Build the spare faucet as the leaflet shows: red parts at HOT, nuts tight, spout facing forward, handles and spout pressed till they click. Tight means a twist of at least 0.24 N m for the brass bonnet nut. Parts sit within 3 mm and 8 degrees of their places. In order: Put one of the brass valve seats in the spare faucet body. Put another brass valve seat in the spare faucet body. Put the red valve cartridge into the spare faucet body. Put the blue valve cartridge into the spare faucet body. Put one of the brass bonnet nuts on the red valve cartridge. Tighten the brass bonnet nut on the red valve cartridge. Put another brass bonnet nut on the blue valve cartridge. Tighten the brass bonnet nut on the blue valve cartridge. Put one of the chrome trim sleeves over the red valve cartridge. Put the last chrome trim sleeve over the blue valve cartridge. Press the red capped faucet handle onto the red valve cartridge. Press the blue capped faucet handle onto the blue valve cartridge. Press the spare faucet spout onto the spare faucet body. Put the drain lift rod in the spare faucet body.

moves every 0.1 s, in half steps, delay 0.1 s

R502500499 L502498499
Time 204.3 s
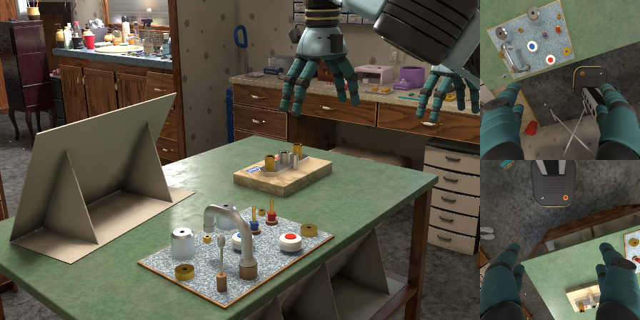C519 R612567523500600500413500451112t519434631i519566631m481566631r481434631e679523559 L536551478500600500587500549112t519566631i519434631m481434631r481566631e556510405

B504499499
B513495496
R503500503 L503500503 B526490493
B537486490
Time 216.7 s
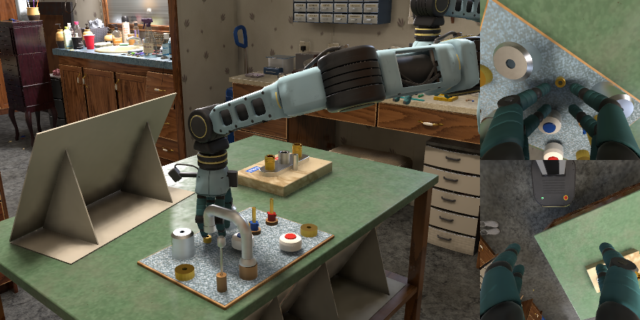C519 R612567565500600500410500457112t519434631i519566631m481566631r481434631e681523597 L485617489500600500517500599027t519521631i519479631m481479631r481521631e544536447

L502530499
L502526500
L504516499
L504508501500500500500
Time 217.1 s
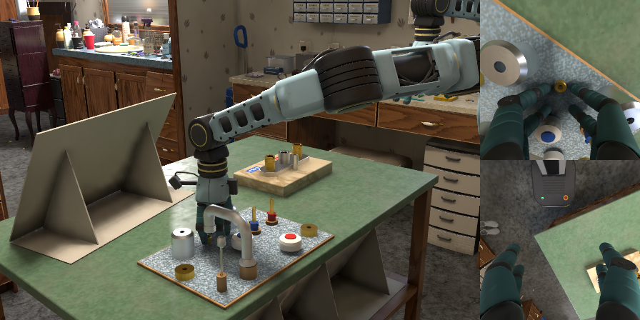C519 R612567565500600500410500457112t519434631i519566631m481566631r481434631e681523597 L485622489500600500517500599027t519521631i519479631m481479631r481521631e543536449

hold
hold
L502502499
Lr500501501
hold
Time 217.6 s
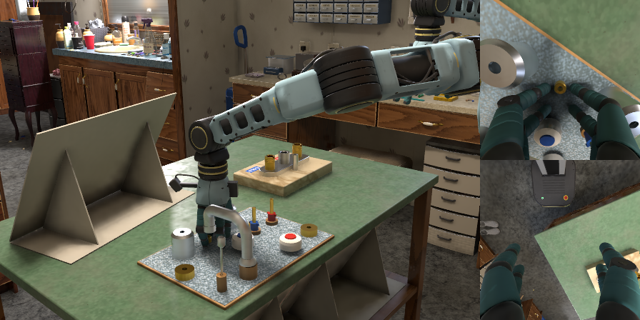C519 R612567565500600500410500457112t519434631i519566631m481566631r481434631e681523597 L485623489500600500517500599027t519521631i519479631m481479631r481521631e543536449

Lt500496501i500504501m500504501r500496501
L502500499i500504500m500504500r500496500
L504500499t500495500i500505500m500505500r500495500
L502500499t500494500i500505500m500505500r500494500
Lt500494500i500505500m500505500r500495500
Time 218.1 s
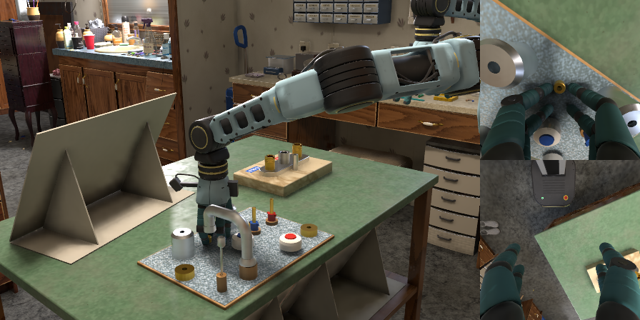C519 R612568565500600500410500457112t519434631i519566631m481566631r481434631e681523597 L485623489500600500517500599019t519518631i519482631m481483631r481517631e543536449

Lt500497499i500503499m500503499r500497499
Lt500495497i500508497m500507497r500493497
Lt500492496i500512495m500511495r500489495
L502494499t500492497i500513495m500510496r500489496
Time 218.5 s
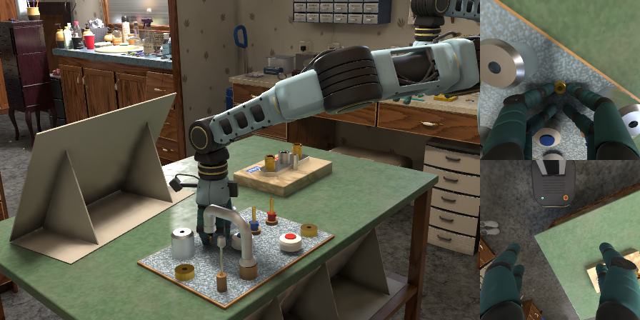C519 R612567565500600500410500457112t519434631i519566631m481566631r481434631e681523597 L485623489500600500517500599013t519515631i519485631m481489629r481511630e543536449

L504472499r500493497e504504491
L506444501e508500483
L513420515e511498482
L524412537
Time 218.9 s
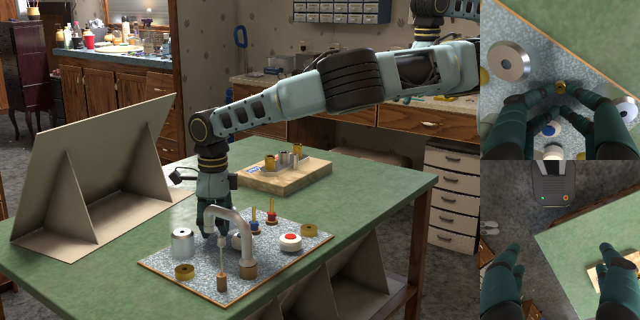C519 R612567565500600500410500457112t519434631i519566631m481566631r481434631e681523597 L485617489500600500517500599012t519514630i519486630m481493628r481506628e544537447

L542428572
L557450603
L568470624
L573482631
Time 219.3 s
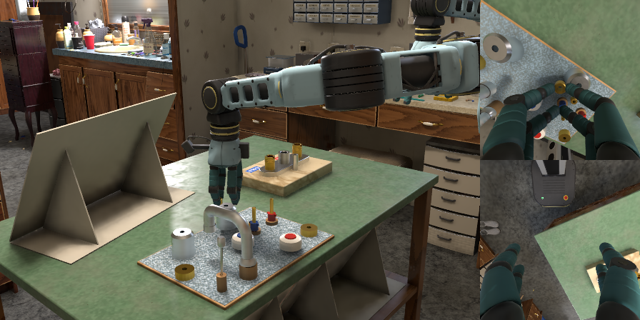C519 R612567565500600500410500457112t519434631i519566631m481566631r481434631e681523597 L492606503499600500517500599012t519514630i519486630m481493628r481506628e545536447

L576486632
L576488632
L576488632
L576488632
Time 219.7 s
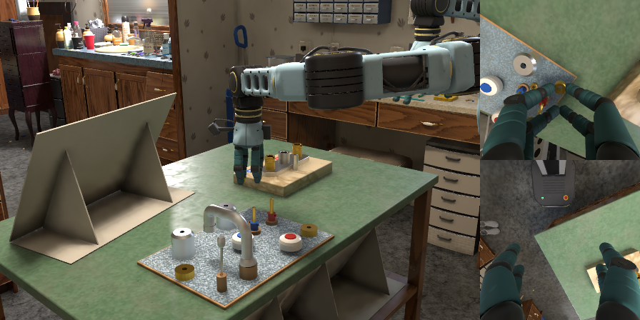C519 R612567565500600500410500457112t519434631i519566631m481566631r481434631e681523597 L505603526500600500517500599012t519514630i519486630m481493628r481506628e539537456

L576488632
L576486632e477512608
L575486632e484506614
L575486632
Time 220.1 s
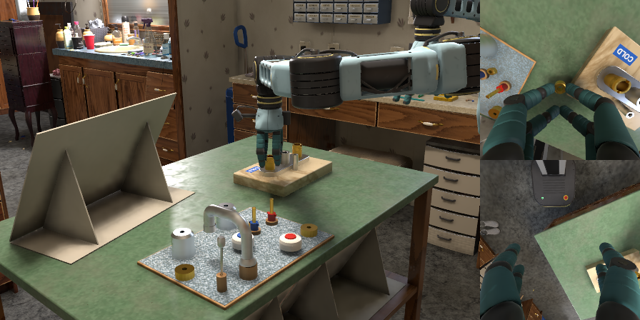C519 R612567565500600500410500457112t519434631i519566631m481566631r481434631e681523597 L518602550500600499517500599012t519514630i519486630m481493628r481506628e534540473

L575486632
L575486632
L575488630
L574490627
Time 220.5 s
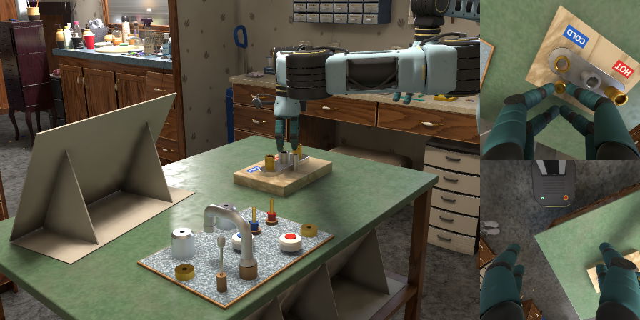C519 R612567565500600500410500457112t519434631i519566631m481566631r481434631e681523597 L531600574501600499517501599012t519514630i519486630m481493628r481506628e534541495

L568496616
L558506599
L540516563
L521524532
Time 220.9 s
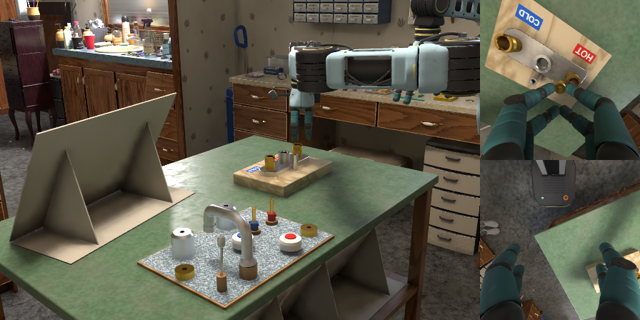C519 R612567565500600500410500457112t519434631i519566631m481566631r481434631e681523597 L542600595501600499517501599012t519514630i519486630m481493628r481506628e543542519

L508520510
L503512503
hold
hold
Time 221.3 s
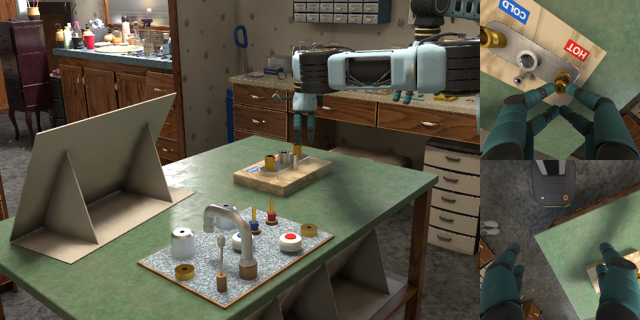C519 R612567565500600500410500457112t519434631i519566631m481566631r481434631e681523597 L543603597501600500517500599012t519514630i519486630m481493628r481506628e543543520

hold
hold
hold
L501500502
L500502506
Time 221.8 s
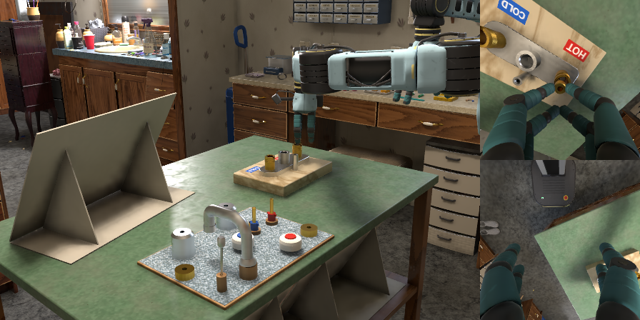C519 R612567565500600500410500457112t519434631i519566631m481566631r481434631e681523597 L543603597500600500517500599012t519514630i519486630m481493628r481506628e543544520

L500502506
L501502502
L502504500
L502504499
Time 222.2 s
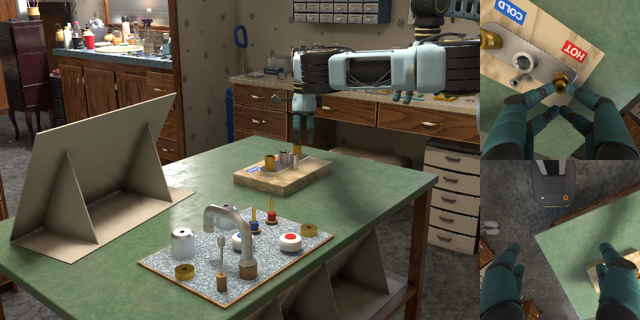C519 R612567565500600500410500457112t519434631i519566631m481566631r481434631e681523597 L543604598501600500517500599012t519514630i519486630m481493628r481506628e544544521

L502504499
hold
hold
hold
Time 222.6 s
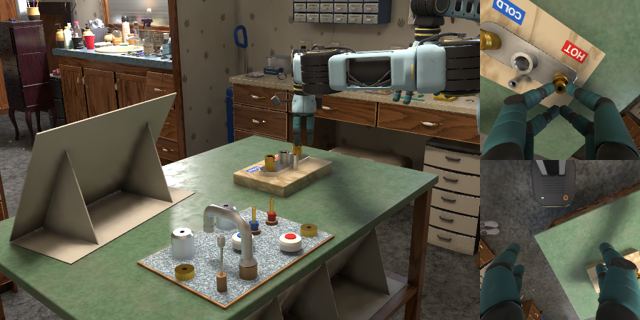C519 R612567565500600500410500457112t519434631i519566631m481566631r481434631e681523597 L543605598500600500517500599012t519514630i519486630m481493628r481506628e544544521

Lt500495499i500510497m500503499r500497499
Lt500498500i500503499m500501500r500499500
Lt500501500i500499500m500499500r500501500
Lt500503499i500496500m500497500r500503500
Lt500504499i500496500m500496500r500504500
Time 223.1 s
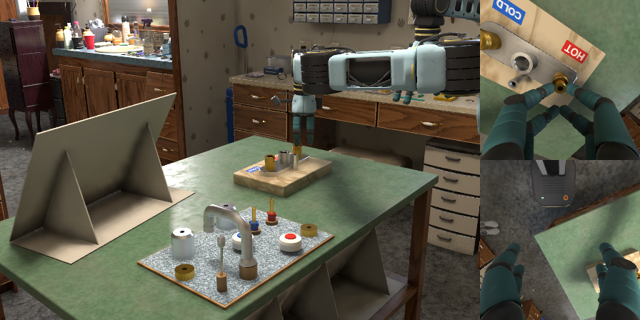C519 R612567565500600500410500457112t519434631i519566631m481566631r481434631e681523597 L543605598500600500517500599014t519515631i519485631m481492628r481507628e544544521

hold
Lm500494501r500507501
Lt500501501i500499500m500493502r500508502
Li500499500m500493502r500508502
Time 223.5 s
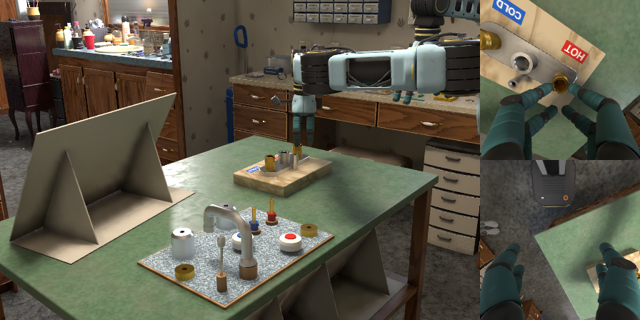C519 R612567565500600500410500457112t519434631i519566631m481566631r481434631e681523597 L543605598500600500517500599022t519519630i519481631m481487629r481513629e544544521

Lm500495502
hold
Lm500498501r500502501
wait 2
L503488497m500499500
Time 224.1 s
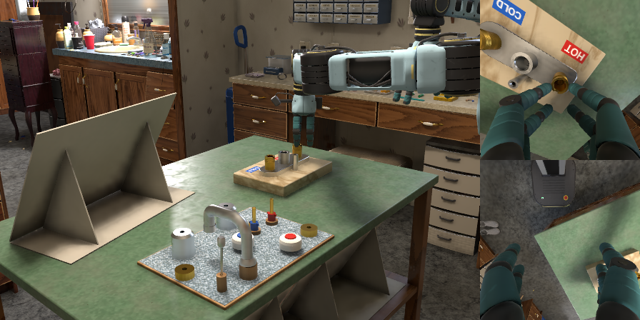C519 R612567565500600500410500457112t519434631i519566631m481566631r481434631e681523597 L543605598500600500517500599023t519520631i519480631m481481631r481520631e544544521

L505478495
L510478486
L516486477
L512498476
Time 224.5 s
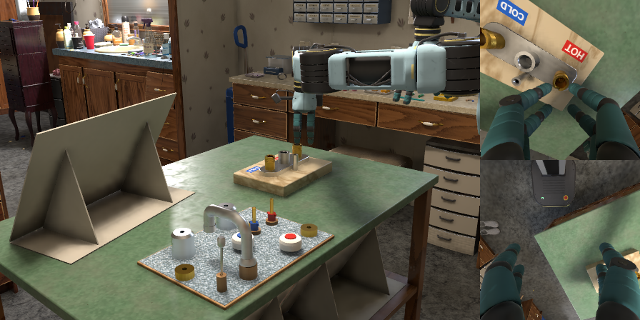C519 R612567565500600500410500457112t519434631i519566631m481566631r481434631e681523597 L543602597500600500517500599023t519520631i519480631m481480631r481520631e544543520

L506506483
L499508489
L496506493
L493502494
